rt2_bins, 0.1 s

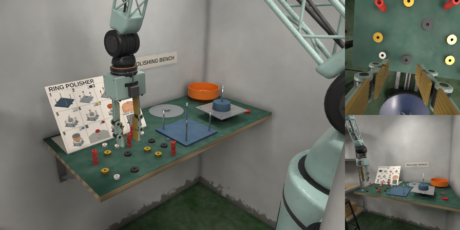R 695 118 149, -1 0 -100, 0 -100 0, 57. Base. Camera -85 608 625, 68 -62 -39, -67 -74 1

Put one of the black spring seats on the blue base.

0 126 125 112 128 128 128 188 128 128 128
